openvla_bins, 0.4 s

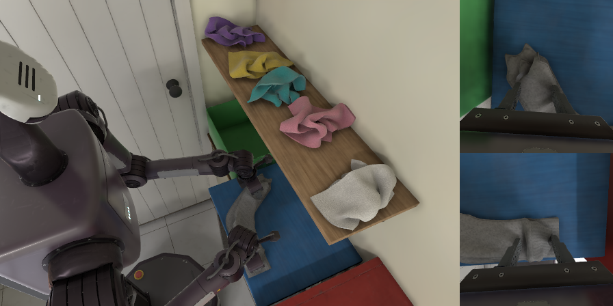R 78 347 963, 21 54 82, 38 73 -57, 56. L 97 137 1121, 27 51 82, 38 73 -58, 56. Base. Camera 1800, -5 -61 -79

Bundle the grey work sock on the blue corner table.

130 131 126 128 128 128 130 127 125 131 128 128 128 131 128 128 128
